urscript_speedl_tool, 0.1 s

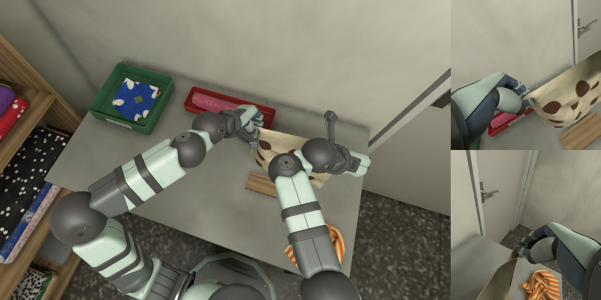R 308 626 264, 20 85 49, 93 0 -38, 0, tips 12 37 103, 17 46 105, 3 45 104, -11 42 102. L 80 624 342, 42 90 -6, -34 10 -94, 0, tips 13 -35 103, 17 -47 105, 3 -48 104, -10 -44 102. Base. Camera 957, -1 91 41, 100 1 0

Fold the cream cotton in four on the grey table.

speedl(in_tool([0.001, -0.005, 0.000, 0.00, 0.00, 0.00]), a=5) # right
rq_move(255) # right
set_thumb([0.000, 0.000, 0.000]) # right
set_index([0.000, 0.000, 0.000]) # right
set_middle([0.000, 0.000, 0.000]) # right
set_ring([0.000, 0.000, 0.000]) # right
speedl(in_tool([-0.005, -0.002, -0.001, 0.00, 0.00, 0.00]), a=5) # left
rq_move(255) # left
set_thumb([0.000, 0.000, 0.000]) # left
set_index([0.000, 0.000, 0.000]) # left
set_middle([0.000, 0.000, 0.000]) # left
set_ring([0.000, 0.000, 0.000]) # left
set_base([-0.012, 0.221, 0.01])
